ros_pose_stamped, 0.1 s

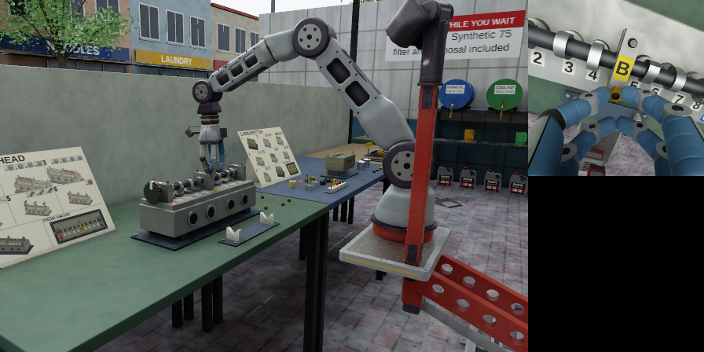R 886 94 199, -7 -3 -100, 33 -94 0, 9, tips 18 -13 146, 18 12 146, -18 6 144, -18 -7 144. Base. Camera 56 1088 441, 53 -83 -20, -84 -54 2
pose: {position: {x: 0.8864, y: 0.0944, z: 0.1994}, orientation: {x: 0.985, y: 0.170, z: -0.036, w: 0.008}}
gripper: {position: 0.0087}
thumb: {thumb_x: 0.0185, thumb_y: -0.0126, thumb_z: 0.1461}
index: {index_x: 0.0184, index_y: 0.0122, index_z: 0.1464}
middle: {middle_x: -0.0184, middle_y: 0.0065, middle_z: 0.1441}
ring: {ring_x: -0.0184, ring_y: -0.0068, ring_z: 0.1441}
base: {forward: 0.0000, left: 0.0000, turn_left: 0.000}

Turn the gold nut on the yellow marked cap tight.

pose: {position: {x: 0.8861, y: 0.1030, z: 0.1994}, orientation: {x: 0.995, y: -0.090, z: -0.037, w: -0.003}}
gripper: {position: 0.0000}
thumb: {thumb_x: 0.0187, thumb_y: -0.0074, thumb_z: 0.1437}
index: {index_x: 0.0184, index_y: 0.0024, index_z: 0.1422}
middle: {middle_x: -0.0184, middle_y: 0.0036, middle_z: 0.1423}
ring: {ring_x: -0.0184, ring_y: -0.0039, ring_z: 0.1423}
base: {forward: 0.0000, left: 0.0002, turn_left: 0.000}
